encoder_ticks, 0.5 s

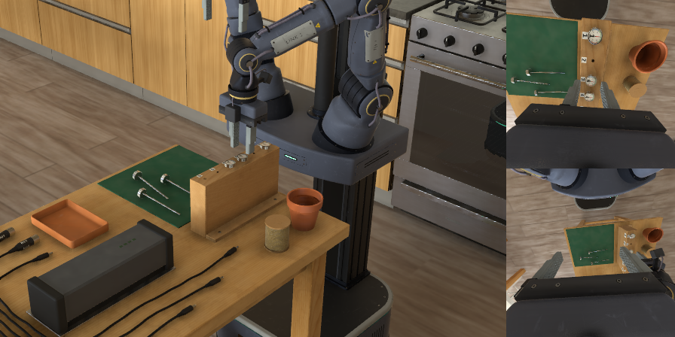R joints -58 7 -12 84 -13 103 45, 301 -69 1221, 0 0 -100, 0 100 0, 110. L joints -16 24 4 99 -22 66 32, 438 125 998, 0 0 -100, -2 100 0, 38. Torso joints 494. Camera 1716 1326 1928, -64 -59 -49, -68 73 2
1386,2133,1909,3001,1905,3224,2554,110,1861,2319,2092,3176,1793,2797,2412,38,494

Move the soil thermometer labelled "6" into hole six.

1386,2133,1909,3001,1905,3224,2554,110,1868,2338,2085,3198,1785,2755,2417,32,494
